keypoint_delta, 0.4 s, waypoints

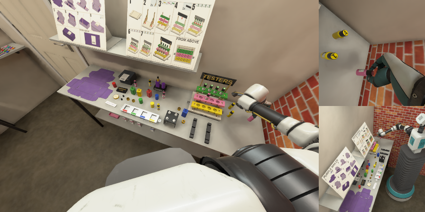R 602 582 334, 25 84 -49, 78 12 61, 5, tips 15 33 124, 16 62 125, 7 44 67, -10 40 59, -21 39 54. Base. Head -14 55. Camera 711, 0 82 57, 100 0 0

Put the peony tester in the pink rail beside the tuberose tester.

R407476543548496520523501526t501509497i500491498m500501495r500501498l500501498 B500500500
